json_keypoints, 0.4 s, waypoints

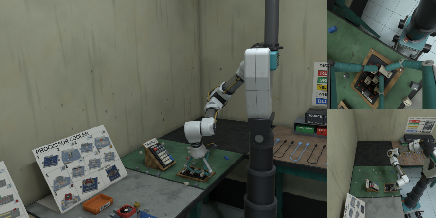R 289 -101 10, -6 -34 -94, 16 93 -34, 23, tips 0 -18 168, 16 9 168, -16 9 168. Base. Camera -156 1266 724, 42 -88 -24, -91 -42 -6
{"arm": {"points": [296.6, -60.6, 122.7, 285.9, -120.8, 17.2, 293.0, -80.9, 2.5], "thumb": [0.0, -18.1, 167.8], "index": [15.5, 9.0, 167.7], "middle": [-15.5, 8.7, 167.9]}, "base": [0.0, 0.0, 0.000]}

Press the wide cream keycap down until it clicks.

{"arm": {"points": [292.9, -78.2, 131.1, 286.3, -114.9, 15.0, 293.8, -72.5, 9.3], "thumb": [0.0, -18.2, 167.8], "index": [15.5, 8.7, 167.7], "middle": [-15.7, 8.9, 168.0]}}
